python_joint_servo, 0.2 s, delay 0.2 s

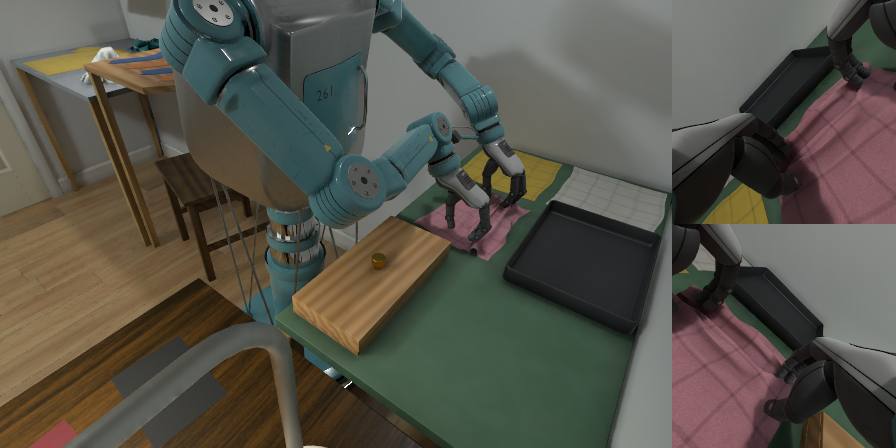R joints 55 -1 -87 92 11 -97 95, 418 71 28, 0 0 -100, 99 -14 0, 36, tips 15 22 125, 21 72 126, 5 73 125. L joints 31 55 -52 117 25 -58 46, 450 235 28, 0 0 -100, -97 23 0, 29, tips 15 -25 124, 21 -69 125, 4 -69 125. Torso joints 291. Base. Camera 554 -647 552, -43 67 -60, 84 54 -1
right.servo_j([0.965, -0.011, -1.527, 1.599, 0.185, -1.701, 1.650])
right.gripper.move(0.036)
right.move_thumb(0.015, 0.022, 0.125)
right.move_index(0.021, 0.072, 0.126)
right.move_middle(0.005, 0.073, 0.125)
left.servo_j([0.536, 0.958, -0.899, 2.047, 0.438, -1.014, 0.807])
left.gripper.move(0.029)
left.move_thumb(0.015, -0.025, 0.124)
left.move_index(0.021, -0.069, 0.125)
left.move_middle(0.004, -0.069, 0.125)
torso.move(0.291)
base.move(0.000, 0.000, 0.000)

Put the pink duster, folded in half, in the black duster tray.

right.servo_j([0.955, -0.012, -1.534, 1.582, 0.175, -1.683, 1.654])
right.gripper.move(0.037)
right.move_thumb(0.015, 0.021, 0.125)
right.move_index(0.021, 0.073, 0.126)
left.servo_j([0.525, 0.948, -0.904, 2.029, 0.422, -0.998, 0.807])
left.move_thumb(0.015, -0.024, 0.124)
